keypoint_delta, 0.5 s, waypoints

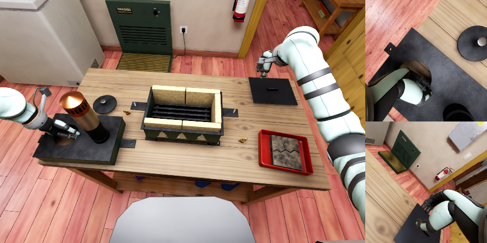R 297 451 490, 1 100 -2, 8 2 100, 22, tips 13 23 104, 20 58 105, 5 58 105. L -368 540 276, 83 55 -8, 55 -84 -4, 0, tips 15 -41 100, 21 -51 107, 7 -50 108. Base. Camera 600, 0 85 52, 100 0 0

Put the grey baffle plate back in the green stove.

R613595535498500500499499509t500497500i500500500m500501501 L500498500503497500498504500t501495498i498510497m499509496
